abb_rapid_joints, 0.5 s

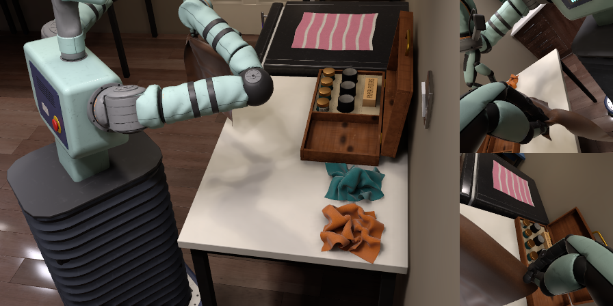R joints 87 51 -47 124 118 -138 135, 450 -102 287, 0 0 -100, 100 -4 0, 0, tips 12 46 99, 18 36 101, 3 48 106. L joints 89 60 -56 95 156 -98 -21, 449 105 291, 0 0 -100, 34 94 0, 0, tips 11 -38 103, 18 -46 106, 4 -43 105. Torso joints 242. Base. Camera -287 -1338 1087, 38 68 -62, 83 -55 -10
T_ROB_R: MoveAbsJ [86.7,51.3,-46.7,123.6,117.6,-138.1,135.1], vmax, fine, tool0;
T_ROB_R: g_MoveTo 0.0;
T_ROB_R: Set_thumb [12.0,46.3,99.0];
T_ROB_R: Set_index [17.8,36.0,100.7];
T_ROB_R: Set_middle [3.4,47.8,106.3];
T_ROB_L: MoveAbsJ [89.4,59.8,-56.2,95.5,156.4,-98.0,-21.5], vmax, fine, tool0;
T_ROB_L: g_MoveTo 0.0;
T_ROB_L: Set_thumb [11.3,-38.3,103.1];
T_ROB_L: Set_index [18.3,-45.7,106.2];
T_ROB_L: Set_middle [3.9,-42.7,104.7];
Set_torso [241.5];
Set_base [0.0,0.0,0.0];

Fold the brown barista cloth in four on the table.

T_ROB_R: MoveAbsJ [86.9,51.5,-46.9,124.0,117.8,-138.1,135.5], vmax, fine, tool0;
T_ROB_R: Set_thumb [16.0,60.1,90.1];
T_ROB_R: Set_index [15.9,28.1,96.1];
T_ROB_R: Set_middle [4.0,35.7,99.7];
T_ROB_L: MoveAbsJ [89.5,60.0,-56.1,96.0,156.2,-97.9,-21.1], vmax, fine, tool0;
T_ROB_L: Set_thumb [16.1,-64.3,88.1];
T_ROB_L: Set_index [16.1,-24.0,94.6];
T_ROB_L: Set_middle [4.2,-33.5,99.3];
Set_base [-1.8,-3.3,0.5];
